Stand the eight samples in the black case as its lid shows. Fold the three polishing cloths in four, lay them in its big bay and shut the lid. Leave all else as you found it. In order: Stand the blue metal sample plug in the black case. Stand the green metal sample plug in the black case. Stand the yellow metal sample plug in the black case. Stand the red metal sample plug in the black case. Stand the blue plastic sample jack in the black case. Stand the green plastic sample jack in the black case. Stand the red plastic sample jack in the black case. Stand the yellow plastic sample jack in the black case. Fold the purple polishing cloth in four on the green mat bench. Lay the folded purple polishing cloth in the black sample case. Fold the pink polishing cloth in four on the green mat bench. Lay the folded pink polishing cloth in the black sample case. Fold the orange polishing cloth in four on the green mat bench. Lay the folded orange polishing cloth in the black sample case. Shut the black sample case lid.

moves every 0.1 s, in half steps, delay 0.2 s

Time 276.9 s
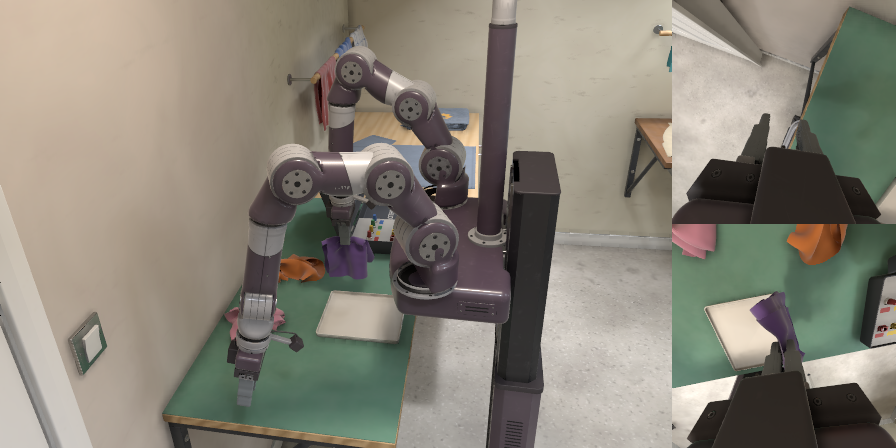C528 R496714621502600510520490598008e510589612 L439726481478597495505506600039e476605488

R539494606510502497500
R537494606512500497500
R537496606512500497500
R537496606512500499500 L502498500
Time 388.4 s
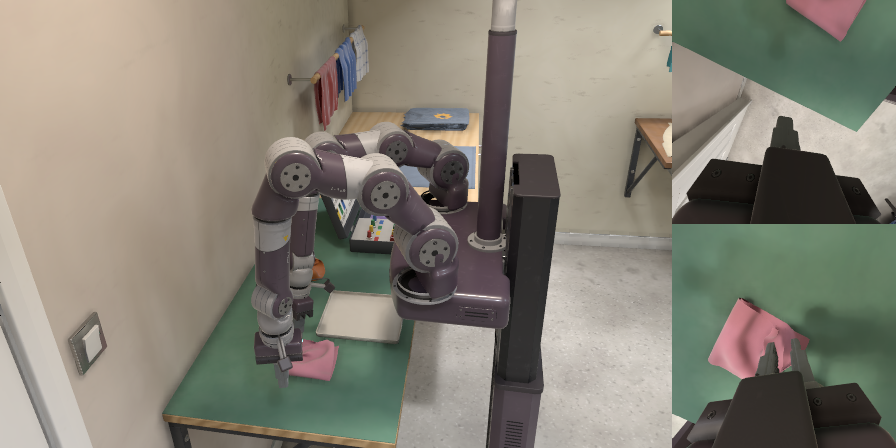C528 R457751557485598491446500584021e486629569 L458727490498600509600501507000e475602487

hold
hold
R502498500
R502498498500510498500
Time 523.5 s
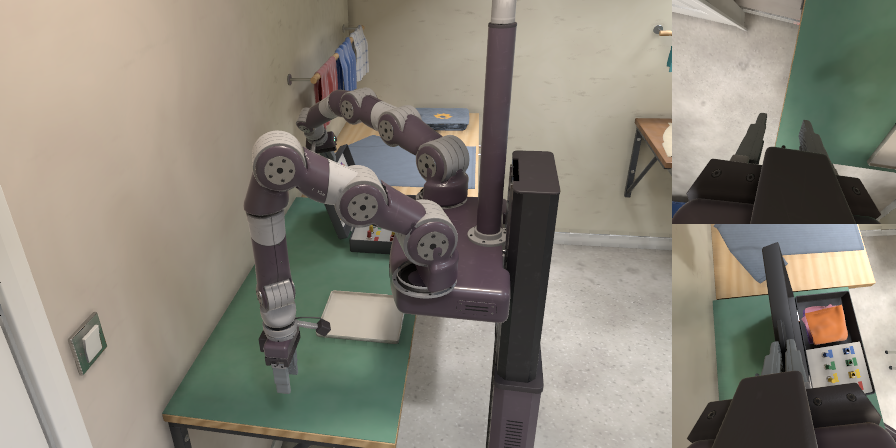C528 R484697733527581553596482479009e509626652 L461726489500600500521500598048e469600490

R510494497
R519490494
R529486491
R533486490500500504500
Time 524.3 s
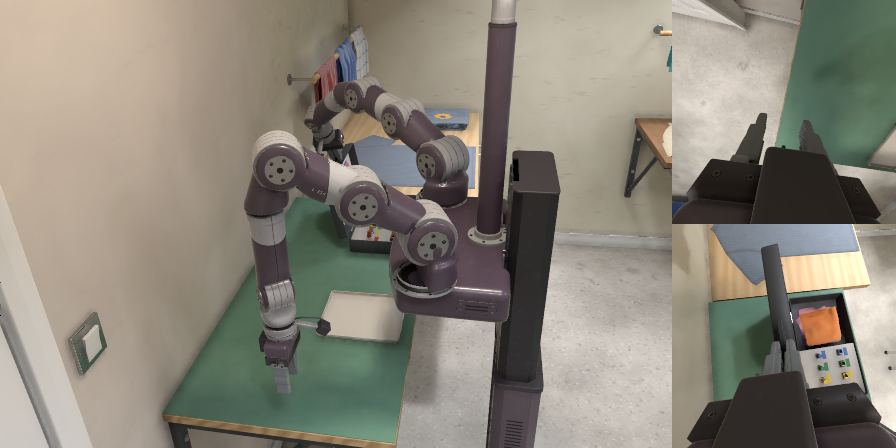C528 R492695731524581554597485479008e515614650 L461726489500600500521500598048e469600490

R527492491502500514500
hold
hold
hold
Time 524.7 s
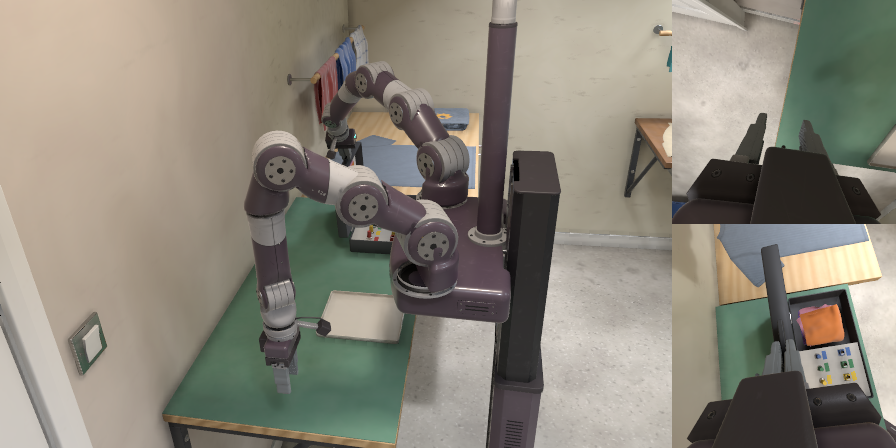C528 R499693730515582556598497479008e521607649 L461726489500600500521500598048e469600490

R509496495500500504500
R521494493501500510500
R531494490502500516500
R537494490504500518500
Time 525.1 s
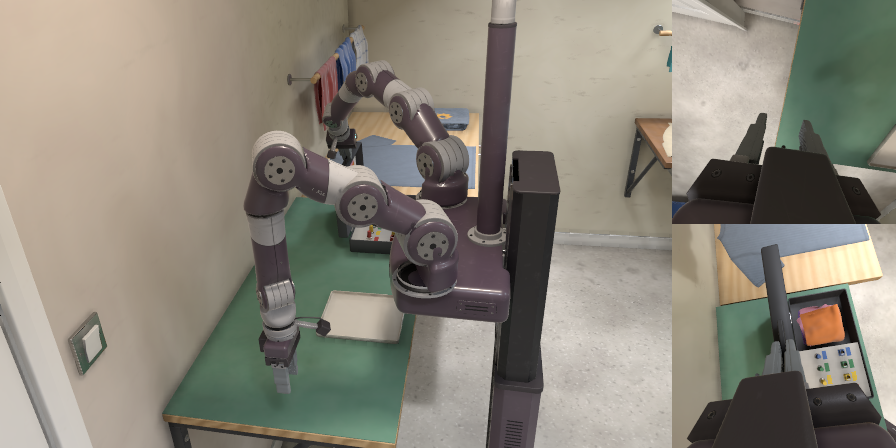C528 R499693729514582556598498479008e522606649 L460726489500600500521500598048e469600490

R539496489504500520500
R539496487504500520500e536474498
R539498487504500520500
R539500487502500520500
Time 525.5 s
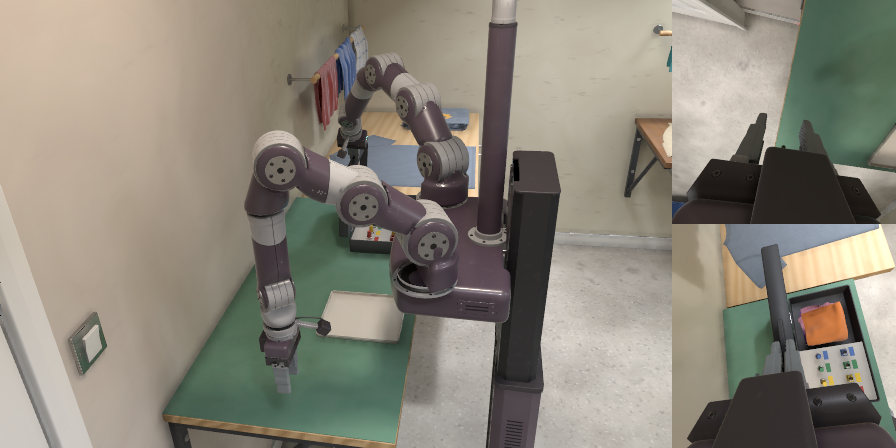C528 R508693728501581559597514479008e530600648 L461726489500600500521500598048e469600490

R541502487503500522500
R541504487505500522500
R541506487504500520500
R539506487504500520500
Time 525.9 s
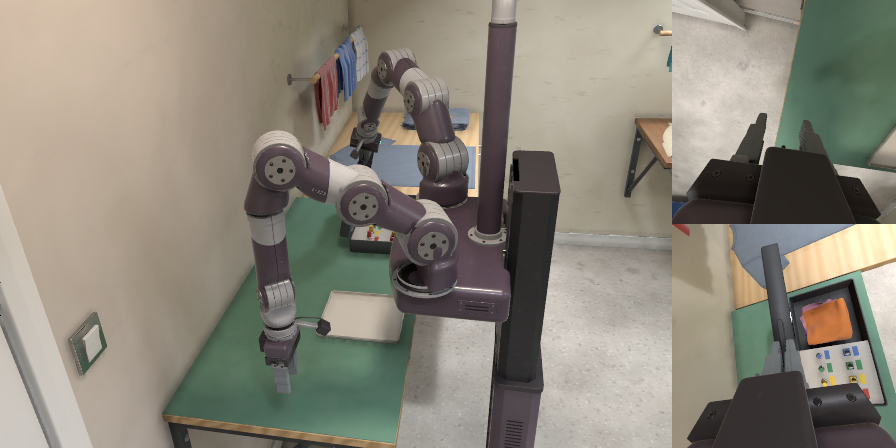C528 R514694726491579561594526480008e539601644 L461726489500600500521500598048e469600490

R537508486502500520500
R537510486505500522500
R537512486505500522500e538546461
R537512486505500522500e534546466
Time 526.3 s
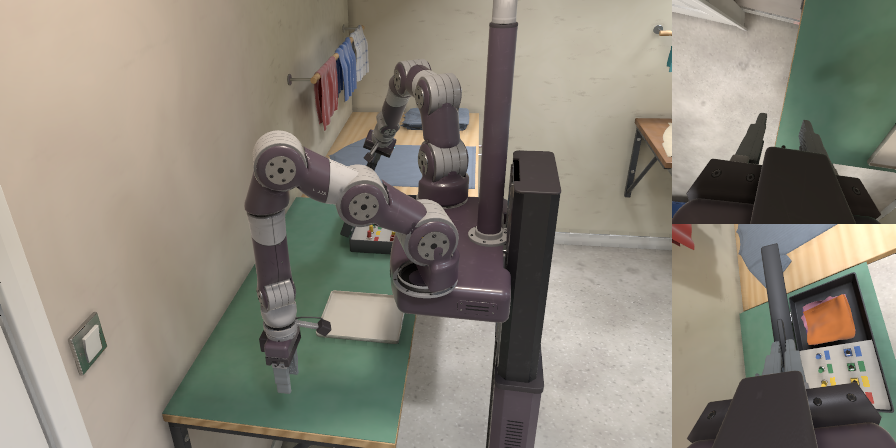C528 R522696725480575563590540481008e548608637 L461726489500600500521500598048e469600490

R535514486504500520500
R535516486504500520500
R533516486505500522500e527526493
R533518486503500522500
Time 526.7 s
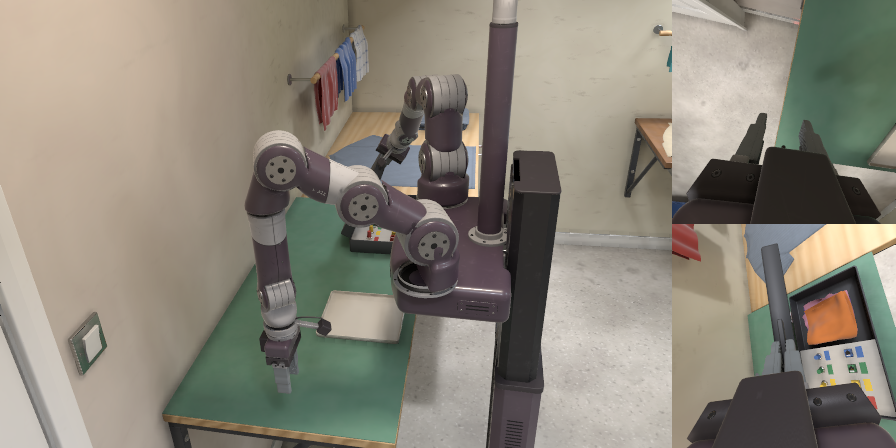C528 R530699723470569566583553482008e554617631 L461726490500600500521500598048e469600490

R533520486503500522500
R531520486505500522500
R531522486505500522500e526518519
R529522487503500522500e527516523
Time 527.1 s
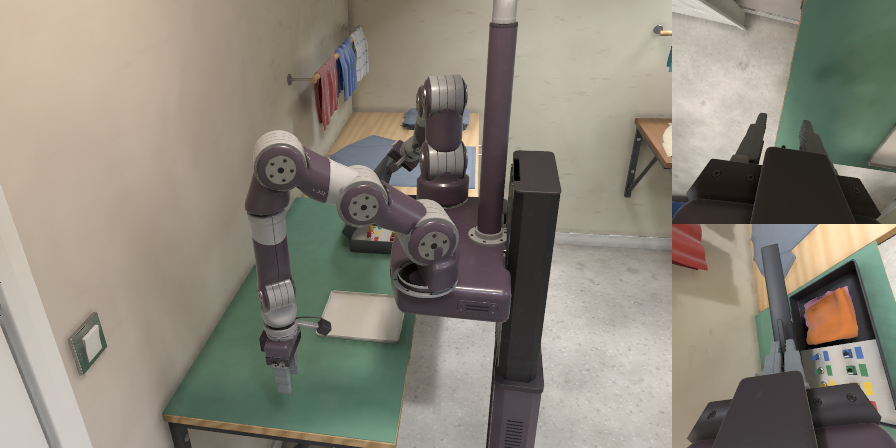C528 R537703722460562568574565484008e560622631 L461726490500600500521500598048e469600490

R523520487502500520500e525518521
R517516488502500516500e520516516
R509508491
hold
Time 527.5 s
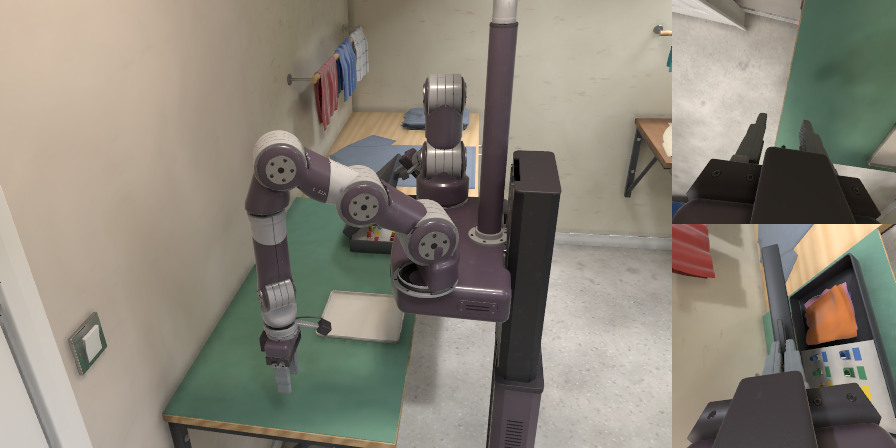C528 R542708721452554570565575486008e565625635 L461726490500600500521500598048e469600490

hold
R507508493501500508500e512508515
R515516492502500514500e521516524
R521524491502500520500e528526529
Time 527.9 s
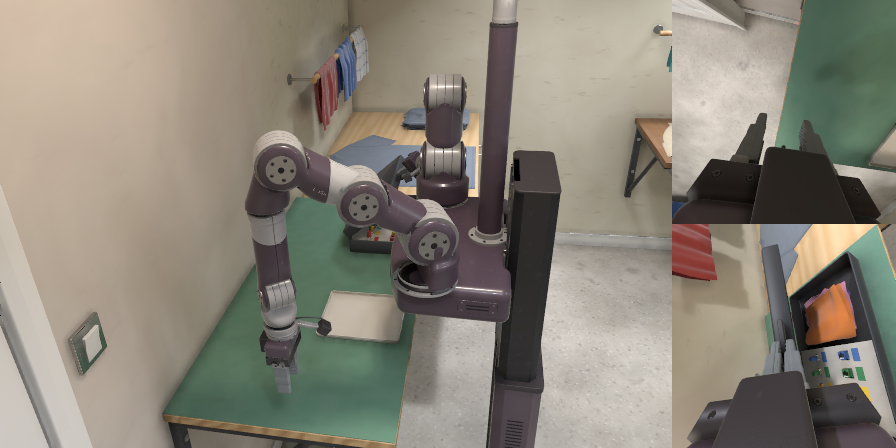C528 R543709720452553570564576487008e566626636 L461726489500600500521500598048e469600490

R521526491503498522500e532532528
R521530491503500522500
R521530491505500522500
R519532492505500524500
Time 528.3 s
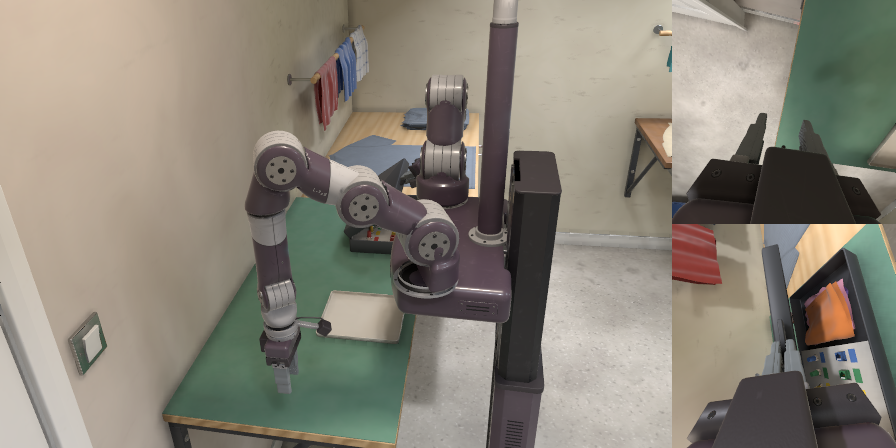C528 R548714720445545571554584489008e572632641 L461726489500600500521500598048e469600490

R519534492505500524500
R517536492505500524500
R515538494505500524500
R513538494505500524500
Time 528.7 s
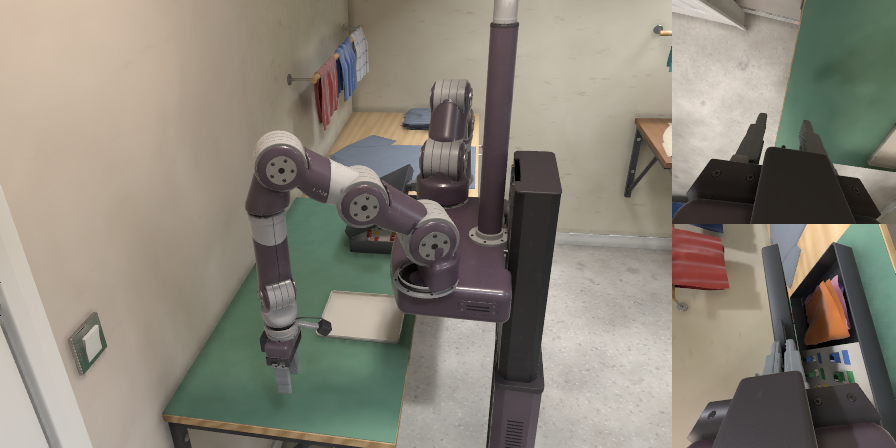C528 R553722718439532572539592492008e577644644 L461726489500600500521500598048e469600490

R511538495505500524500
R509538495505500522500
R507536495504500520500
R504532496502500520500
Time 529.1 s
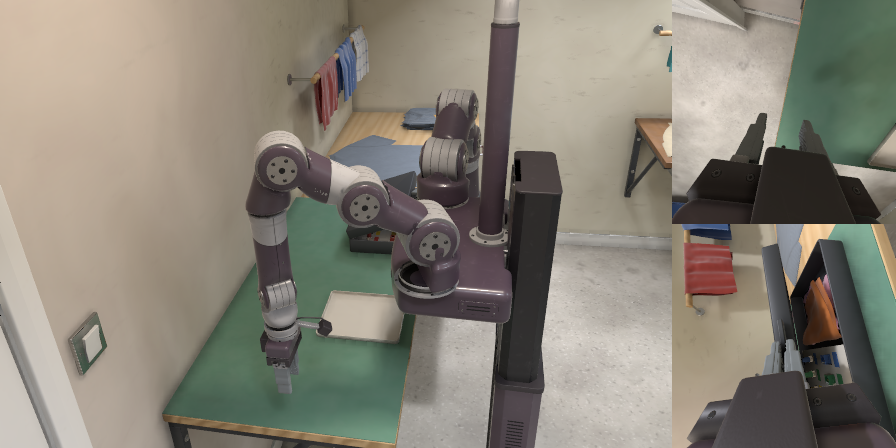C528 R556729718435521573526596495008e582658645 L461726489500600500521500598048e469600490

R502528496502500518500
R500524496502500514505
R498520496501500512500
R496512496
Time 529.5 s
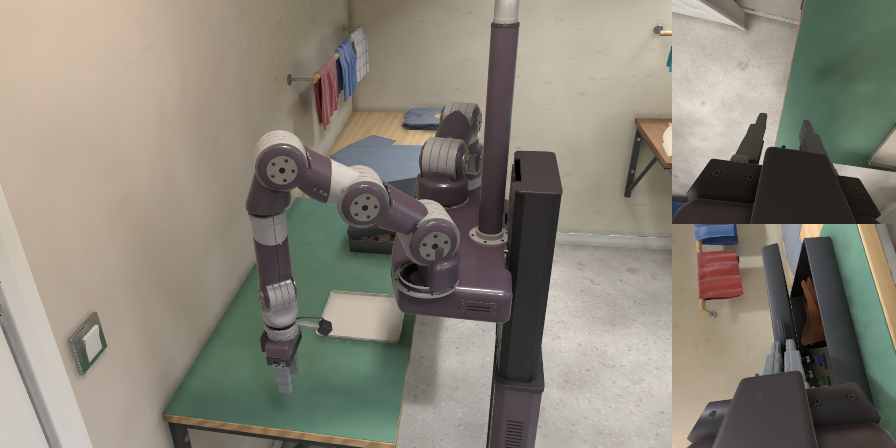C528 R558735717433512573514599497008e584669644 L461726489500600500521500598048e469600490

hold
hold
hold
hold
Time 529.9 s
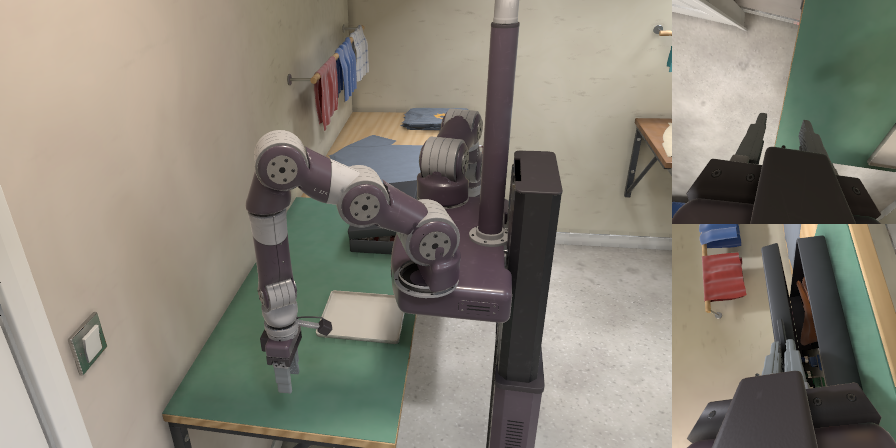C528 R559737717432509573511599498008e584672644 L461726489500600500521500598048e469600490

hold
R498508498501500506500
R502514498501500508500
R504516498501500510500
R502516498501500510500
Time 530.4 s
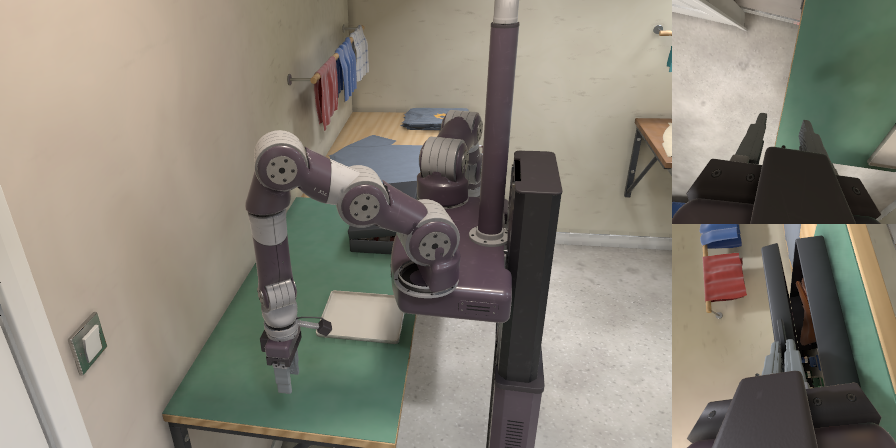C528 R559739717432507573509600499008e584675644 L461726489500600500521500598048e469600490

R502514498501502510500
R500512498501502508500
R500510498501500506500
R500506498501500506500
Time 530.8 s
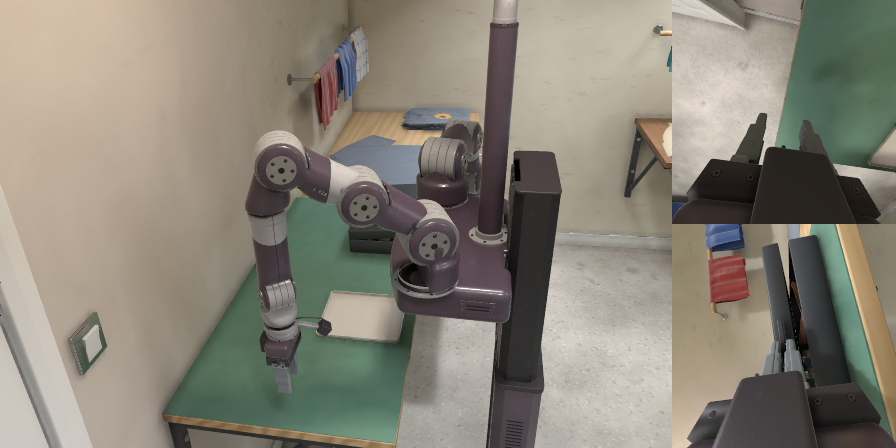C528 R560742717432502573503600500008e584682643 L461726489500600500521500598048e469600490

R498502498
hold
R498498498
hold
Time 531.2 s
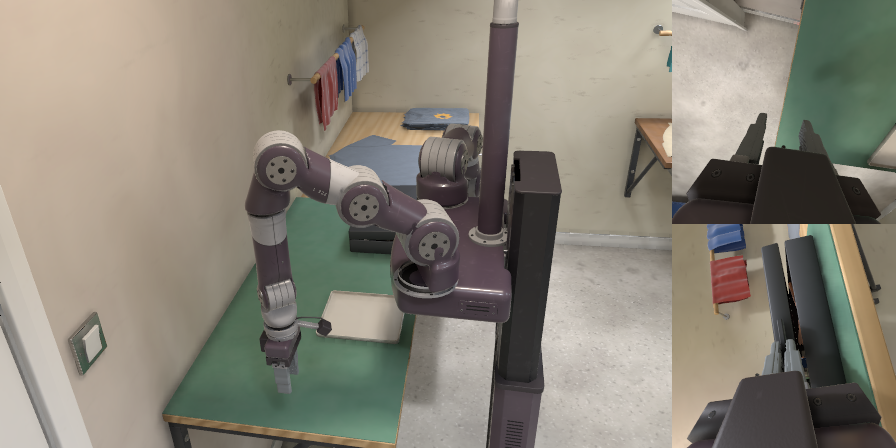C528 R560743717432501573501600500008e584684642 L461726489500600500521500598048e469600490

hold
R500502498
R500504498
R500506498
R500506498
R500506498
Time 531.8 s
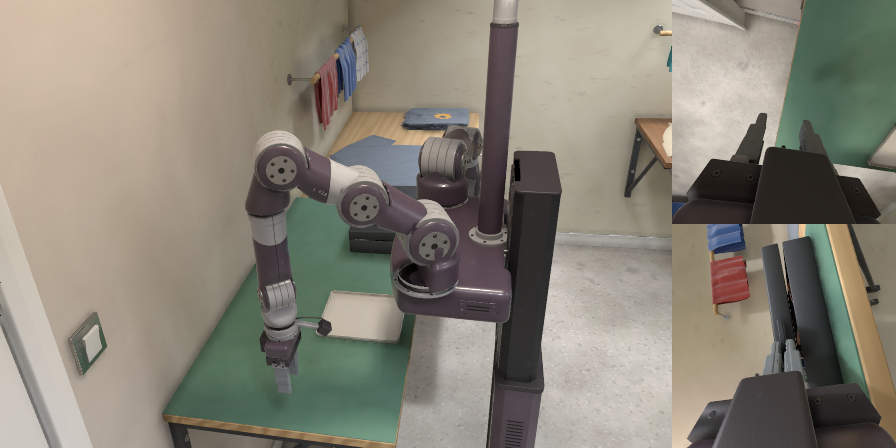C528 R560744717432501573501600500008e584686642 L461726489500600500521500598048e469600490

R500504498
R500502498
R498500498
hold
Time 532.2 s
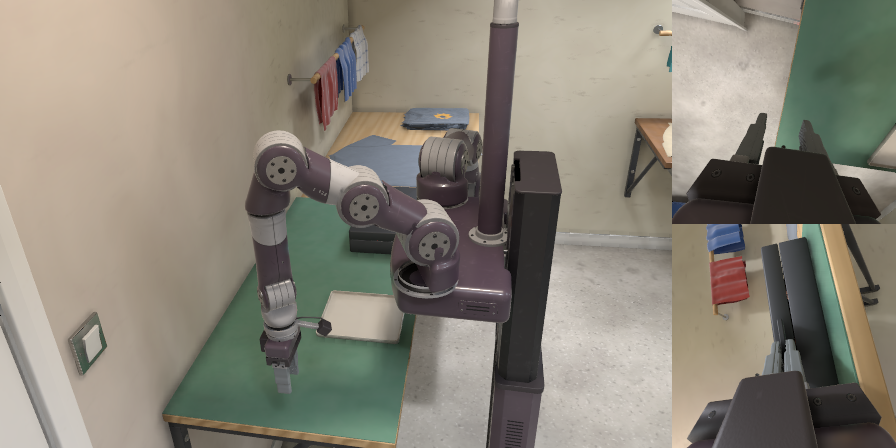C528 R560746717432500573501600500008e584688642 L461726489500600500521500598048e469600490

hold
R498498498500500500514
hold
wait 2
R502498498500500500514
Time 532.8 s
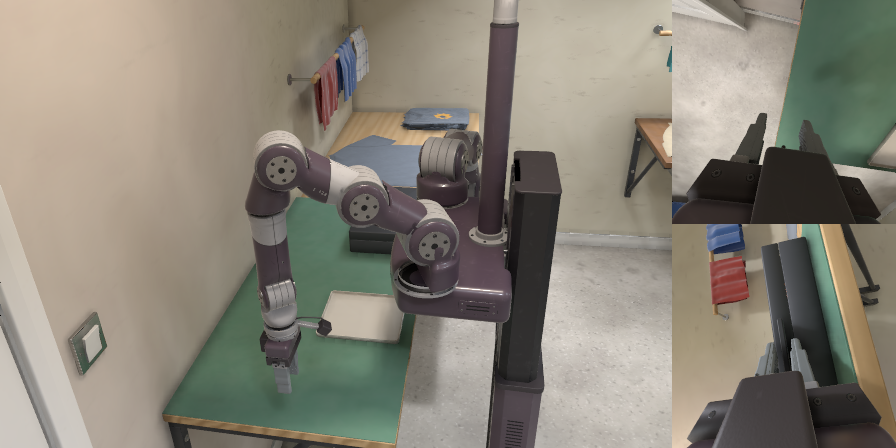C528 R560746717432500573501600500022e584688642 L461726489500600500521500598048e469600490

hold
R502498498
hold
R505498493500500500509
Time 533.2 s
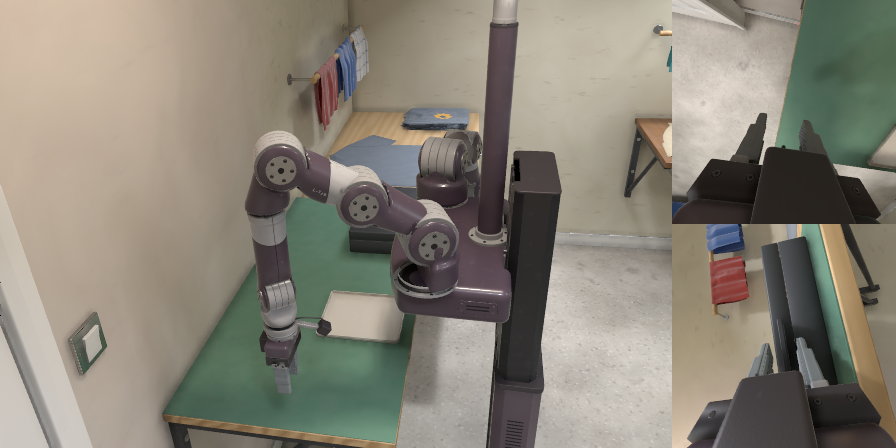C528 R560746717432500573501600500036e584688642 L461726489500600500521500598048e469600490

R514496484
R523492473500500498507
R528488466500500496500
R530478466497500490508
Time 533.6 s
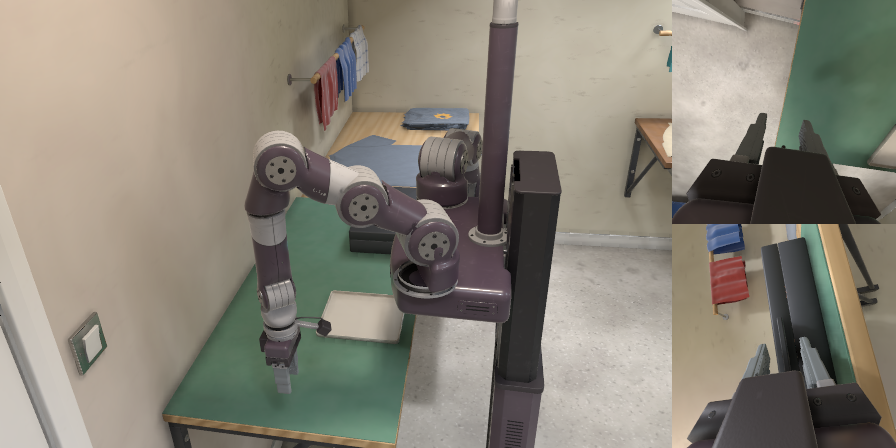C528 R563746714432501573501600500052e586686641 L461726489500600500521500598048e469600490

R530464468496500482500
R527448473495498476500
R519438476495498474500
R514434480495498472500
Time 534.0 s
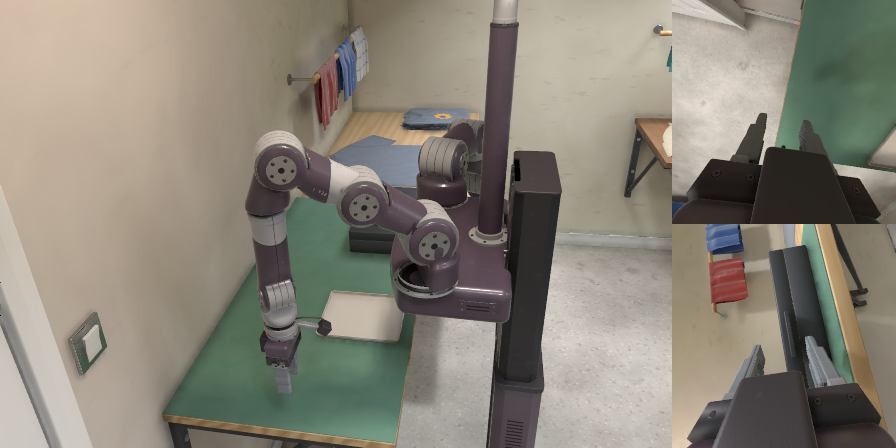C528 R568740708433509574510599498060e591672639 L461726489500600500521500598048e469600490

R509438487495498474500
R505454493496498482500
R502478496
R500492498500498498500
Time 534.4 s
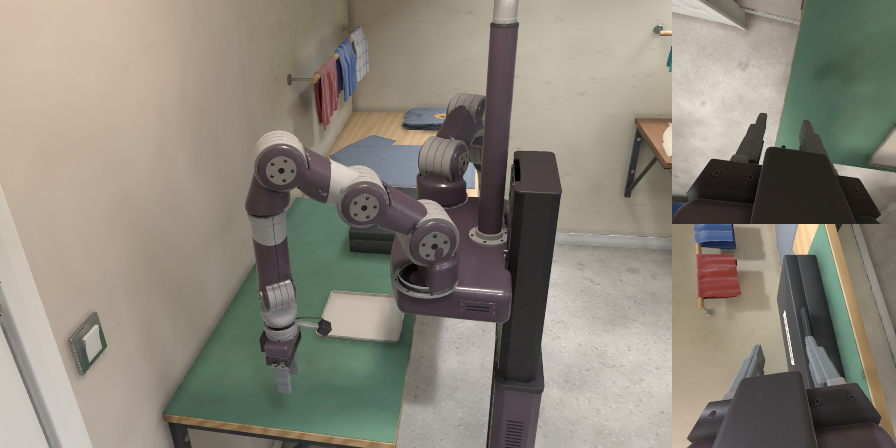C528 R571728705436524573528596494060e592651638 L461726489500600500521500598048e469600490

hold
hold
hold
hold
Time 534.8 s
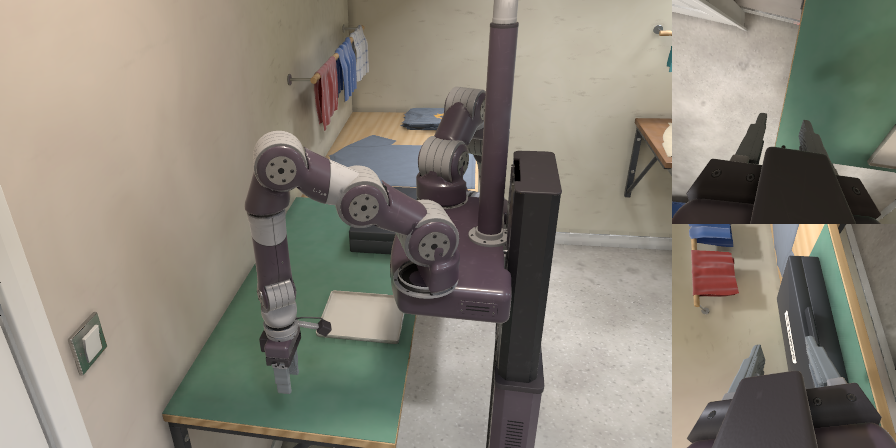C528 R571727705436525573530595493060e592650638 L461726489500600500521500598048e469600490

hold
hold
hold
hold
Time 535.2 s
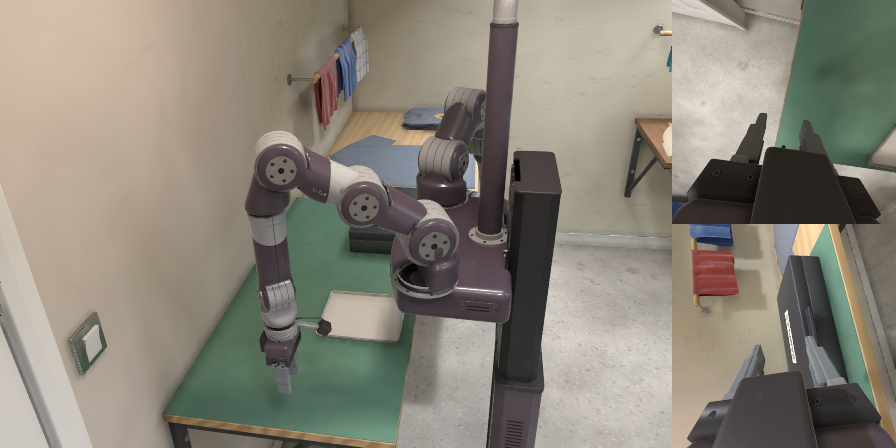C528 R571726705436525573530595494060e592650638 L461726489500600500521500598048e469600490

hold
hold
hold
hold
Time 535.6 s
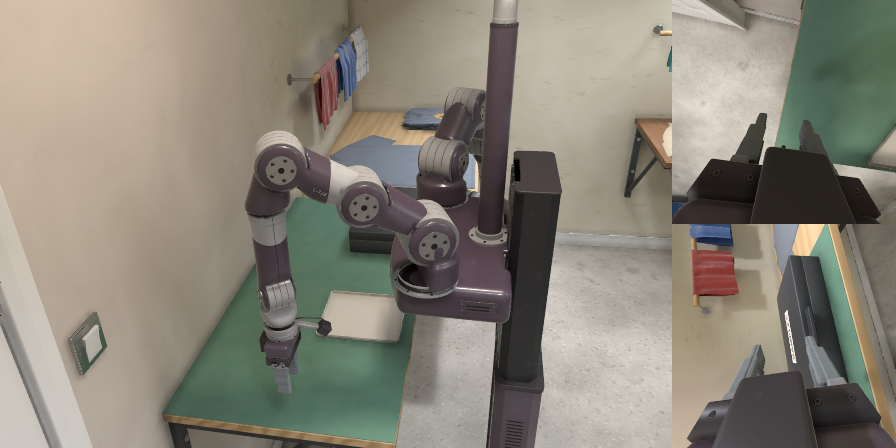C528 R571726705436525573530595494060e592650638 L461726489500600500521500598048e469600490

done
